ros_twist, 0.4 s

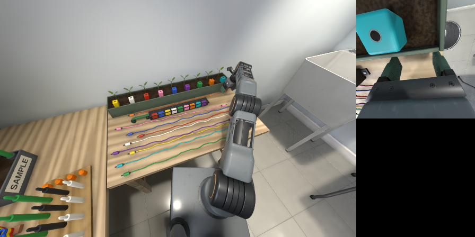R 711 -178 43, 24 10 -97, 37 -93 0, 72. Base. Head 1 53. Camera 15 168 603, 60 1 -80, 2 -100 0

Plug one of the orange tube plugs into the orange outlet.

twist: {linear: {x: 0.013, y: 0.008, z: -0.057}, angular: {x: 0.00, y: 0.00, z: 0.05}}
gripper: {position: 0.035}
cmd_vel: {linear: {x: 0.000, y: 0.000}, angular: {z: 0.000}}
head: {pan: 0.00, tilt: 0.00}
